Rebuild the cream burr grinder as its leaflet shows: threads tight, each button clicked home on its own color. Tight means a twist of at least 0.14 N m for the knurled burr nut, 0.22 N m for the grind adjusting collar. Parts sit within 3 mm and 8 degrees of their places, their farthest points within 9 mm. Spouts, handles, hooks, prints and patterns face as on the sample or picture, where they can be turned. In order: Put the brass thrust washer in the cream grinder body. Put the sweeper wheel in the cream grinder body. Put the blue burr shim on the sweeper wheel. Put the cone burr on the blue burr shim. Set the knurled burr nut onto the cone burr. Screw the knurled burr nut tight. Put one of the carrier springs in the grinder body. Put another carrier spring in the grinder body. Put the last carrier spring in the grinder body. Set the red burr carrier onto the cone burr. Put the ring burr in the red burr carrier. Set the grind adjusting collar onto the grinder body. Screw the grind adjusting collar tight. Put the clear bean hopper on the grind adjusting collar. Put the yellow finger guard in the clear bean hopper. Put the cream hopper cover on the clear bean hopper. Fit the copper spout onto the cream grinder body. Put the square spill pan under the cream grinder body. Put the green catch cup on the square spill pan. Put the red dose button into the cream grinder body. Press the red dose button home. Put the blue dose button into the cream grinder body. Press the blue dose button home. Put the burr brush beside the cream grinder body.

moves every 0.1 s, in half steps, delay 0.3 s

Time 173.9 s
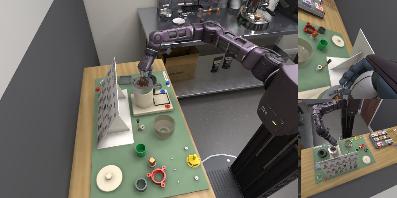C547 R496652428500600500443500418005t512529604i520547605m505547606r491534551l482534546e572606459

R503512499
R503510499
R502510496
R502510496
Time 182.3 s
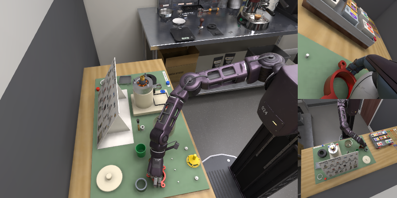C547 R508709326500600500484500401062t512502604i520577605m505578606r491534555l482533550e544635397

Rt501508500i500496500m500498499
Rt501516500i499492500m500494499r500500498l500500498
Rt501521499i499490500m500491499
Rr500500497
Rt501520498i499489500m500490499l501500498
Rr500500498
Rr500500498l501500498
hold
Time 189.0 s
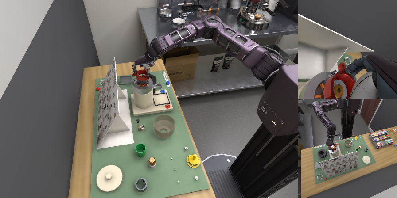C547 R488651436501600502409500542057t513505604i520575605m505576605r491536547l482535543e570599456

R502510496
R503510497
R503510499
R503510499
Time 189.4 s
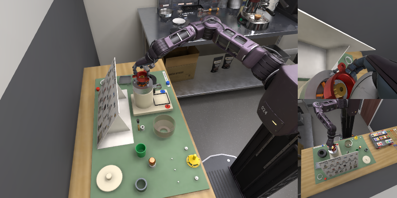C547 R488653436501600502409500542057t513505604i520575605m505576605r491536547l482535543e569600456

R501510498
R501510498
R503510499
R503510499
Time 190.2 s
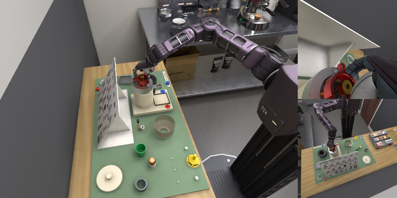C547 R488658436501600502409500542057t513505604i520575605m505576605r491536547l482535543e569602456

hold
hold
Rt500513499i499494500m500492500
Rt500504500i500498500m500498500
Rt500499500i500501500m500501500
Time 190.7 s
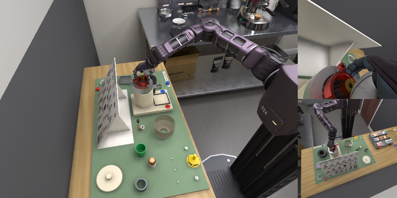C547 R488660436501600502409500542060t513504604i520576605m505578605r491536547l482535543e569602456

R501498498t500497500i500503500m500503500
Rt500496500i500504500m500504500
R501498498
Rt500497500i500501500m500499500
Rr500500503l500500502
Rr500499504l500499503
Rr500498506l501497504
Rl501498504
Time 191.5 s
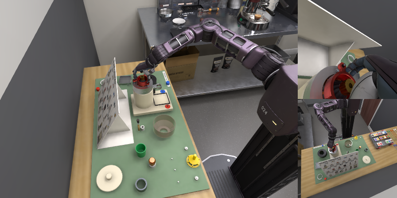C547 R488660436501600502409500542067t512500604i520579605m505579605r491536549l481535544e569602456

R501496498r500500503l500500502
R500494500r500500502l500500502
R501484498
R503474499
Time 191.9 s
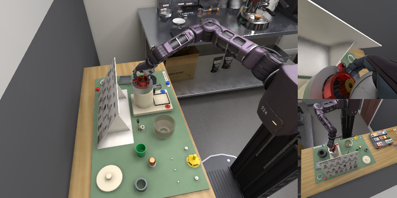C547 R488659436501600502409500542067t512500604i520579605m505579605r491534553l482533548e569602456

R503464499r500500501l501500501
R503464499
R501476498
hold
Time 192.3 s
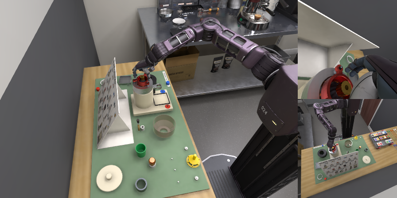C547 R488655436501600502409500542067t512500604i520579605m505579605r491534555l482533550e569601456

hold
hold
R503494497t500503500i499498500m500499500
R502478490500498500500t500505500m500498500
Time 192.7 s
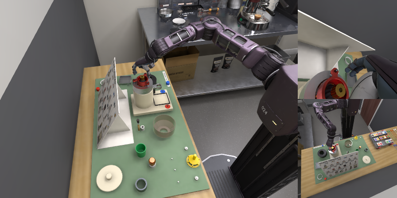C547 R488652436501600502409500542067t512500604i520579605m505579605r491534555l482533550e569600456

R502462479500496500500t500511501i499495501m500495500r500500499l500500499
R501462461500492500500t500505500i500498500m500498500r500499500l500501500
R500472444500490500500t500498500l500500501
R500490424500488500500l500500501
R499506406500484500500
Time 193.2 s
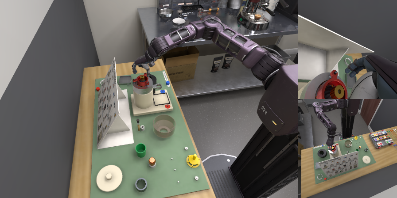C547 R488648434501600502409500540056t512507605i519576606m505576605r491534555l482533550e569598455

R498522397500482500500
R499530391498480499500e463498458
R500536393498478499500e462502456
R500540393500476500500e463506454
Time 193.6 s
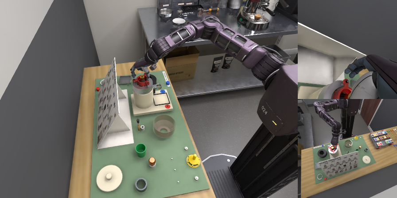C547 R487647415501600502405500530060t512503604i520576605m505576605r491533556l482533550e563597449

R500544393499476502500e461512449
R500546393497474501500e464514448
R501548396498474499500e463520443
R500546398500474500500e466522442
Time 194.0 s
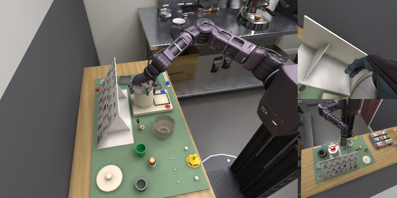C547 R487654397501600502401500516060t512503604i520576605m505576605r491533556l482533550e555598439

R500548398499474502500e468524438
R501548396497474501500e471524435
R503548397497476501500
R505546398500476500500
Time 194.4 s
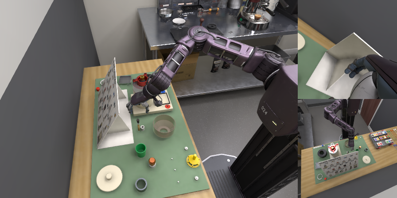C547 R486665373501600502400501496060t512503604i520576605m505576605r491533556l482533550e548602426

R505546396500476500500
R504544395499476502500
R505544396497478501500e488538417
R508544395497478501500e493534414
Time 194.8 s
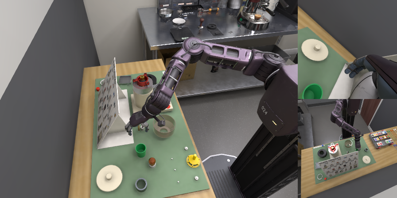C547 R486674355501600501402501481060t512503604i520576605m505576605r491533556l482533550e543608412

R510542395499480502500
R510538400499482502500
R512530411500486500500
R512526431500490500500
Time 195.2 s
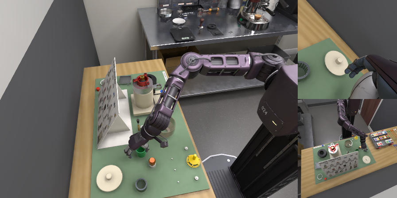C547 R487683334501600500406501466060t512503604i520576605m505576605r491533556l482533550e541616394

R509524454499494502500
R506522476
R504514491
R502508496
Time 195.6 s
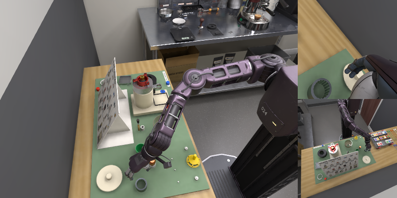C547 R488690318501600501409501458060t512503604i520576605m505576605r491533556l482533550e543623381

hold
hold
hold
R504518500
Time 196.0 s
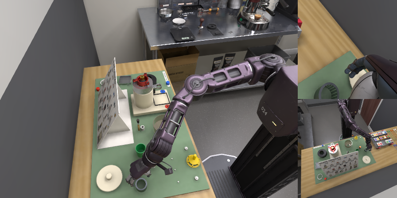C547 R489693316500600500410500457060t512503604i520576605m505576605r491533556l482533550e544625379

R506540501
R506554501
R504552502
R502544501
